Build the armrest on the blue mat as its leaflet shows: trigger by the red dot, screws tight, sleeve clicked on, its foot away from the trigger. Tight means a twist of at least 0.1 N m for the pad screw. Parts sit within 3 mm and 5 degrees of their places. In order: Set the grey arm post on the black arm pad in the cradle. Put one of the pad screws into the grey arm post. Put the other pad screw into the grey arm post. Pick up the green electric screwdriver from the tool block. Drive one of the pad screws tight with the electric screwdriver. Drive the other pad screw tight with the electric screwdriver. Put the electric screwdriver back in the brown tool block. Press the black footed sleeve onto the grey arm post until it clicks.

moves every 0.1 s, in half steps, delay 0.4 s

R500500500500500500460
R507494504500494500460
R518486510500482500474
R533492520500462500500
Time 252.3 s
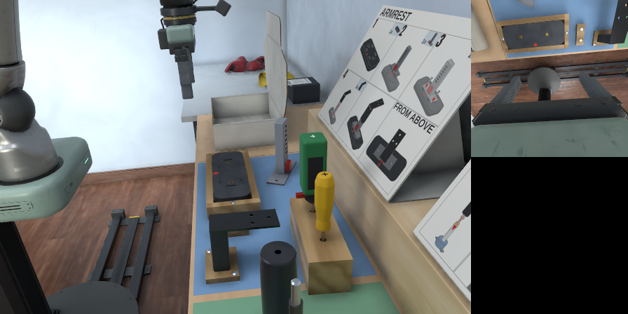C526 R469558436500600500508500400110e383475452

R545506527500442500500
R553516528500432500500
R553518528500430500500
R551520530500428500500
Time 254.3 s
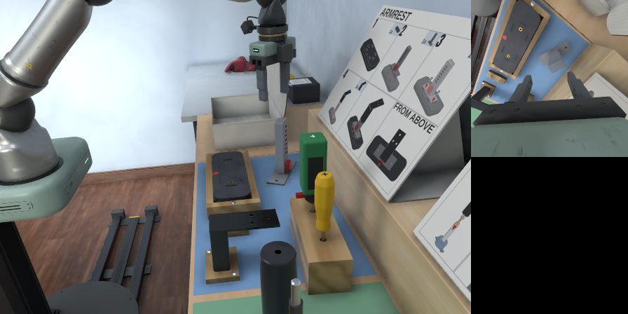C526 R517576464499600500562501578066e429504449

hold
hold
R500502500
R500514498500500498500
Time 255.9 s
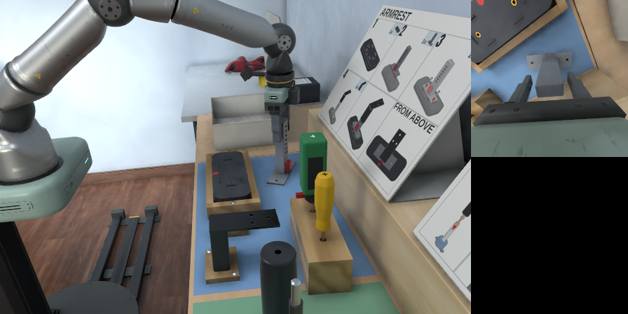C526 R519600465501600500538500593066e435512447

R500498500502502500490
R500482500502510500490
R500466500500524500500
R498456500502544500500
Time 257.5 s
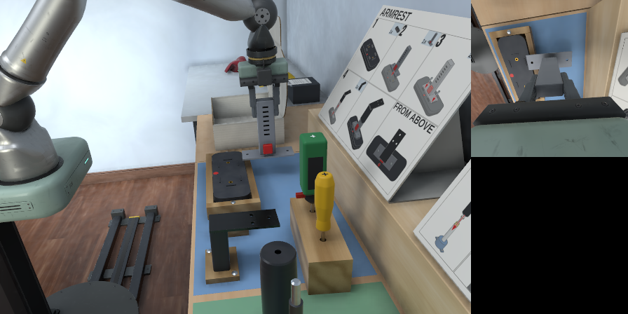C526 R507584461503600504599498489042e420495451

R461498483502572500500
R460498485502570500500
R460498485502570500500
R460502485503570503500
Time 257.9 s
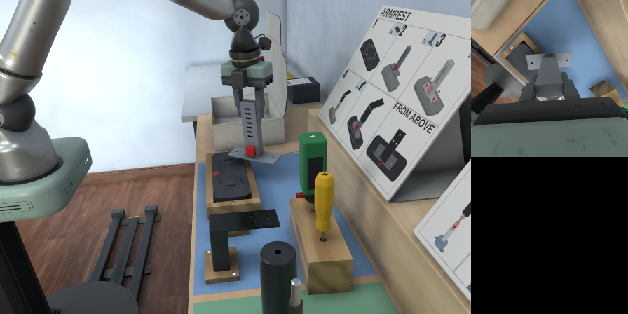C526 R498583457504600504578499438042e413489453

R459504483503568503500
R466512486502550500500
R475516490500528500500
R487512495500512500500
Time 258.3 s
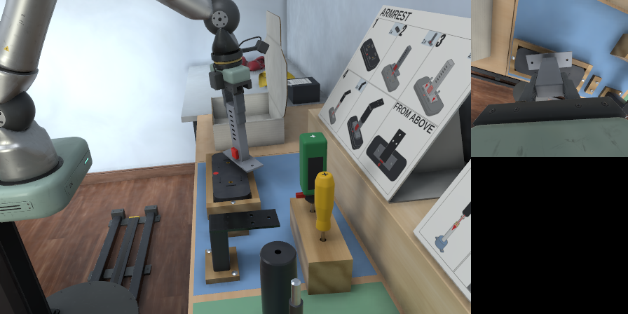C526 R489583453506600504534501406042e405484456

hold
hold
hold
R500506498500500502500
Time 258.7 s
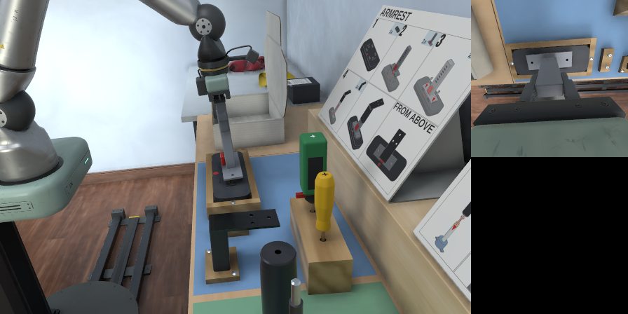C526 R484586451507600503508502400042e402482457

R500512498
R499510496
R497504493
R497502497498502500500
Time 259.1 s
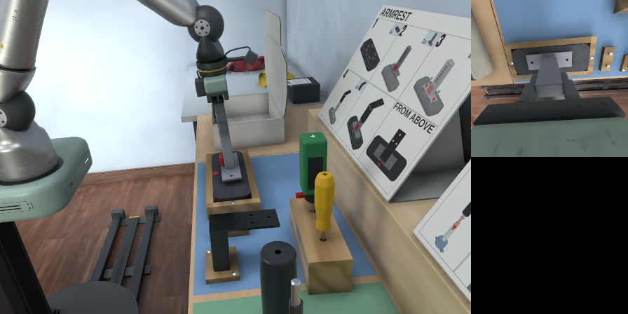C526 R483587451506600503508502400042e402482457

R496502501496502501500
R503504505494500507500
R513504505497500514500
R512502503500500510500
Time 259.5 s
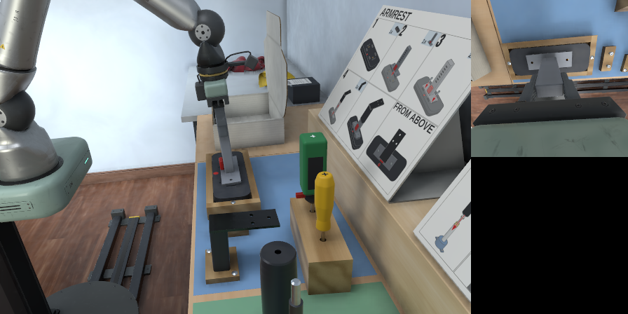C526 R483588450506600502508502400042e403483456

hold
hold
hold
R502502500500500500516
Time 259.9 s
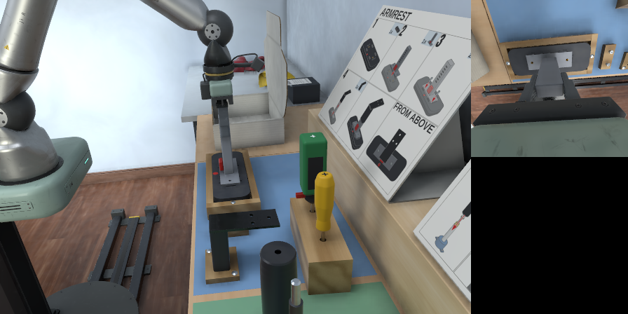C526 R485589451499600500508500400042e407485458

hold
hold
hold
R500498500
R500484500
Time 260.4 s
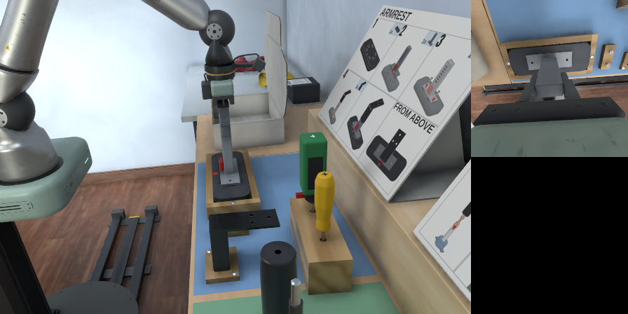C526 R485589451499600500508500400058e407485458

R500464500
R498440498500502498500
R499426494500504498464
R499434479499504496500
R497456460500506492500
